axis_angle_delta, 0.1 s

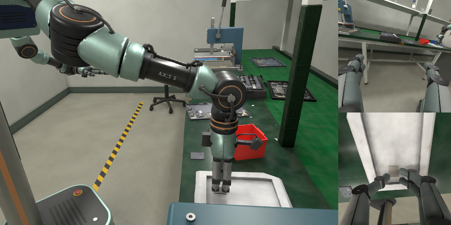R 299 -732 788, -1 1 -100, -75 -66 0, 18, tips 0 -18 145, 12 17 147, -12 17 147. L 480 347 821, 51 -86 -10, -85 -51 14, 126, tips 0 75 145, 12 -74 147, -12 -74 147. Camera -78 -1029 1191, 56 72 -41, 78 -63 -4

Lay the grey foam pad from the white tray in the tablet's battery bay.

right position: 0.1 0.0 -1.4; rotation: -0.98 0.17 0.09 0.4; gripper: 1.8; thumb: 0.0 0.1 0.0; index: 0.0 0.0 0.0; middle: 0.0 0.1 0.0
left position: 0.0 0.1 0.0; rotation: -0.71 -0.70 -0.09 0.1
